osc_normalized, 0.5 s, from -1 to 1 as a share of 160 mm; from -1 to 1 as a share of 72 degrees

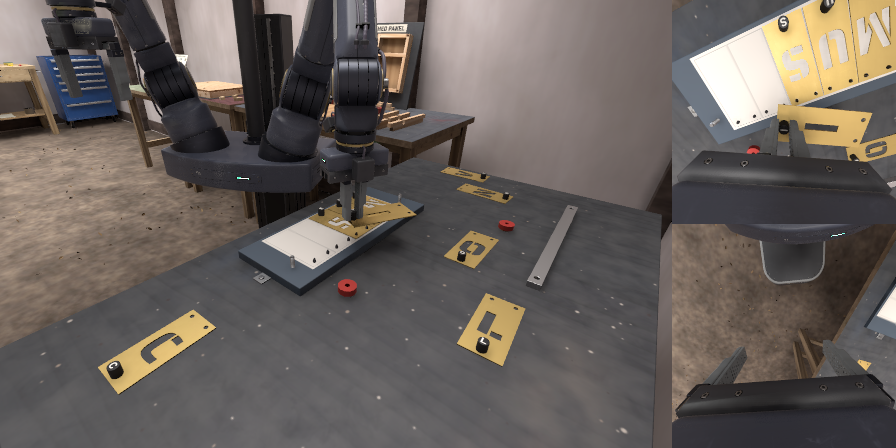R 382 -98 279, 0 0 -100, 0 100 0, 110. L 369 402 87, 0 0 -100, -63 78 0, 14. Base. Camera 920 524 372, -84 -24 -48, -27 96 0

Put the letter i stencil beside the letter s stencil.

[0.000, -0.003, 0.000, 0.000, 0.000, 0.000, -1.00, -0.142, -0.421, -0.008, -0.001, -0.005, -0.538, 1.00, 0.000, 0.000, 0.000]
